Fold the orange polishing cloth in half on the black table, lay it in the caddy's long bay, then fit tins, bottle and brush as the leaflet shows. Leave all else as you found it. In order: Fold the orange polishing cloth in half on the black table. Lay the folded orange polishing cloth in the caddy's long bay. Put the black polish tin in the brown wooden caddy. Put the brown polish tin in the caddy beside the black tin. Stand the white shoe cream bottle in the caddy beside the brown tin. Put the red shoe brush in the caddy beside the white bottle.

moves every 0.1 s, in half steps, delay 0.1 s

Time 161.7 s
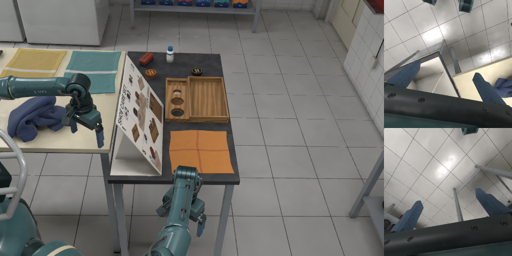C543 R507764421501600500417501556110e492699348 L424740490500600500417500556110e350696489

hold
B500499502
B501496508
B502491516
B503486523
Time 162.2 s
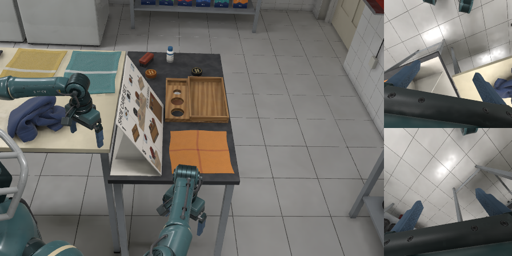C543 R507763424501600500416501554110e495699351 L423740490500600500416500554110e350696488

B505482530
B506479538
B507475545
B508472550
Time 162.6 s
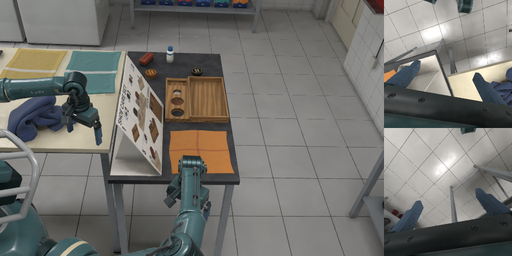C543 R511764435501600500410501544110e506699361 L420740492500600500410500545110e347696482

B509469555
B509467560
B510465563
B510464565
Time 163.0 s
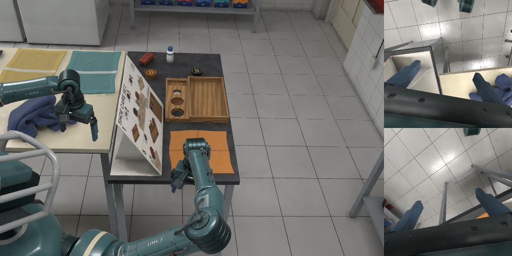C543 R514763454501600500404501528110e522699381 L415740494500600500404500528110e345696471

B511462566
B511462567
B511462567
B511464566
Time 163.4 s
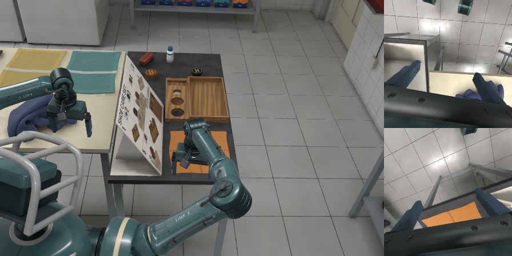C543 R514764476501600500400501508110e537699406 L408740496500600500400500508110e344696459

B510465563
B510467560
B509468557
B508471552
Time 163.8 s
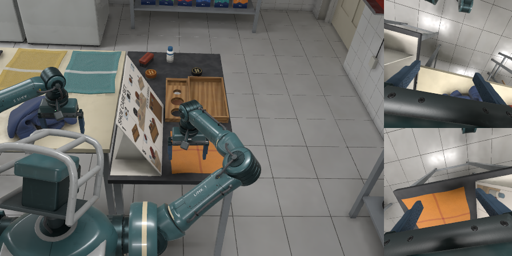C543 R509764496501600500401501490110e544699431 L402740496500600500400500490110e345696449

B507474546
B506478539
B505482533
B503486526
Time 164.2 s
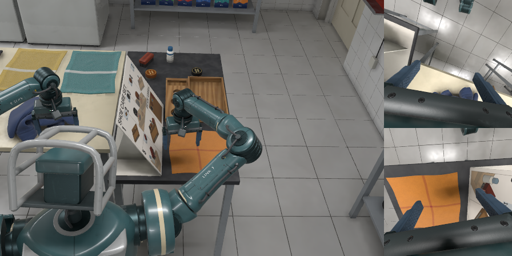C543 R504764509501600500402501478110e547699449 L398740496500600500402500478110e347696441

B502490518
B501494510
hold
B499498502
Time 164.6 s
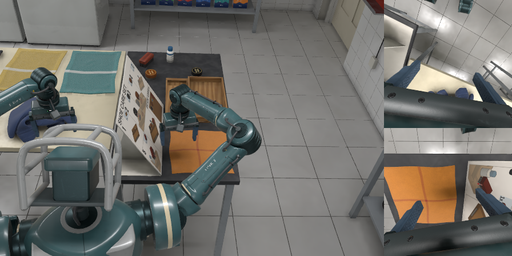C543 R502764512500600500403501474110e548699454 L397740495500600500403500474110e348696439

B497496504
B495494506
B493491508
B491489510
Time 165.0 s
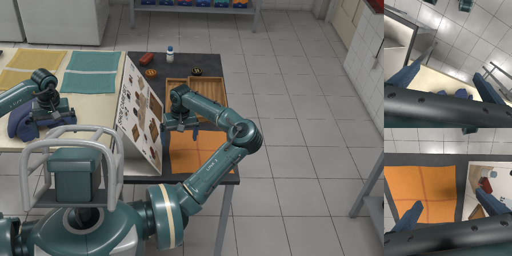C543 R503764512501600500404501473110e549699454 L397740493500600500404500473110e350696437

B490487512
B488485514
B487483517
B485481519
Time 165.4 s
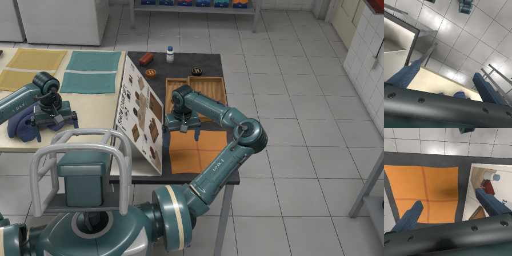C543 R505764511500600500405501469110e554699455 L400740488500600500405500469110e356696429

B484479520
B482477522
B480474524
B479473525
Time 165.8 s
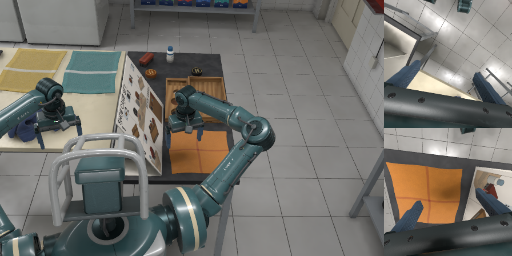C543 R508764510501600500407501463110e561699458 L405740480500600500407500463110e365696419

B478471527
B477470529
B475468530
B474467531
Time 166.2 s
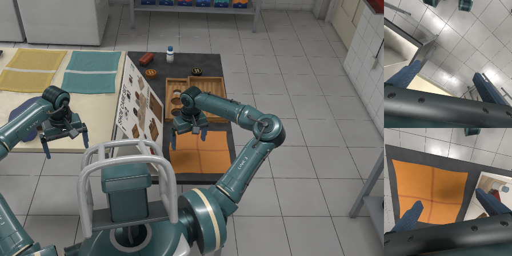C543 R513764509500600500411501455110e569699461 L413740471500600500411500455110e377696406

B474465533
B473464534
B472463535
B471462536
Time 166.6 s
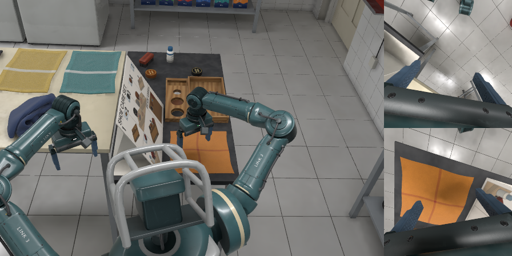C543 R518764509500600500416501446110e579699467 L423740460500600500416500446110e394696392

B470461537
B470459538
B469459538
B469459538
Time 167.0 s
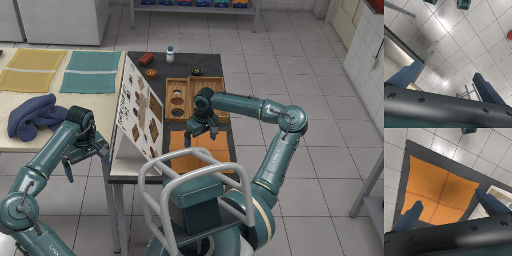C543 R524764509500600501422501437110e590699474 L435740450500600500422500437110e414696379

B469459539
B469458540
B468458539
B468458539
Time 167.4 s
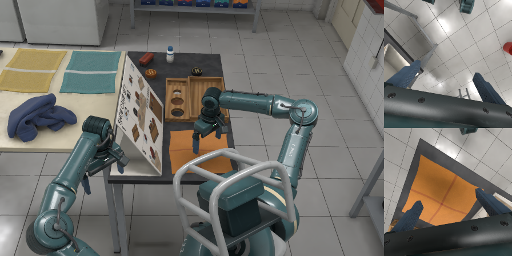C543 R530764509500600501430501428110e600699483 L449740440500600500430500428110e436696368

B469458539
B469458539
B469458539
B469459539
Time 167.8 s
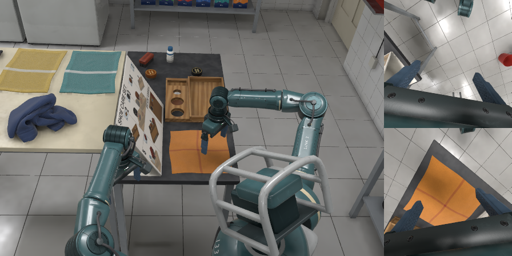C543 R537764511500600501439501421110e608699492 L463740433500600500439500421110e460696359

B469460538
B470461537
B471461536
B472462535
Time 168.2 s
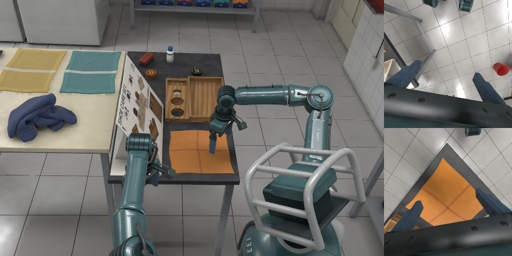C543 R542763513500600501449501414110e616699502 L478740427500600500449500414110e483696353

B472463535
B473465534
B474466532
B475468530
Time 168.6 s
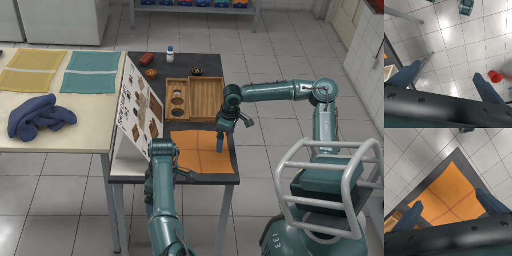C543 R547763515500600501458501409110e621699512 L492740423500600500457500409110e504696350

B476469529
B477471528
B479472527
B480474525
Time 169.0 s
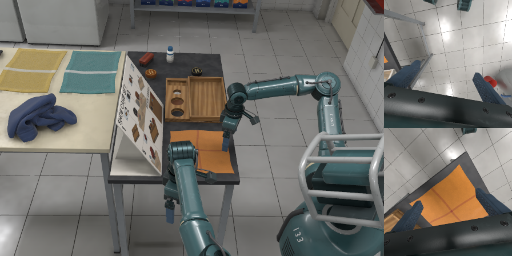C543 R551764517500600501465501406110e625699521 L504740421500600500465500406110e522696350

B481476523
B483478520
B484480519
B486482517
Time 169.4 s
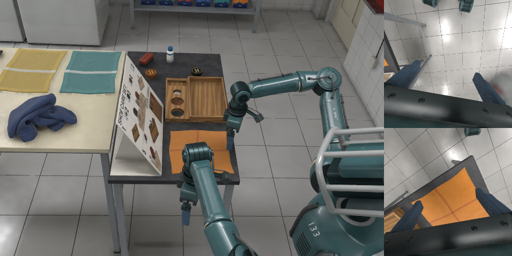C543 R554764520500600501471501404110e628699528 L513740421500600500471500404110e536696350

B488484515
B489486513
B491489511
B493491509
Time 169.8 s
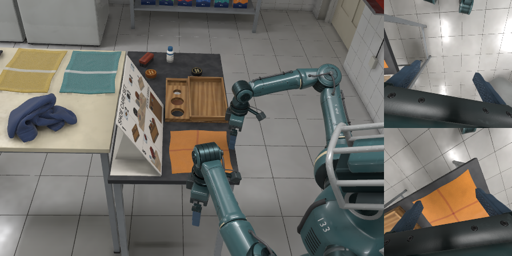C543 R556764521500600501475501403110e629699532 L519740420500600500475500403110e544696351

B494493507
B496495505
B498498502
hold
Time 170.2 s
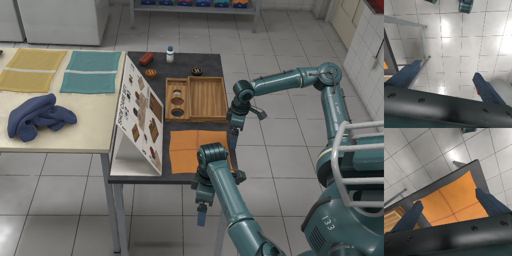C543 R556764521500600501477501403110e629699534 L521740420500600500477500403110e547696351

hold
hold
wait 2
B500498500
B500495500
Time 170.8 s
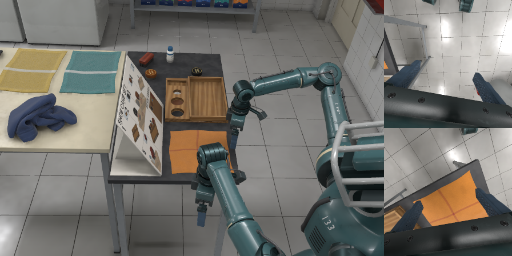C543 R556763521500600501477501403110e629699534 L521740420500600500477500403110e547696351

B500491501
B501489501
B501486501
B501484501
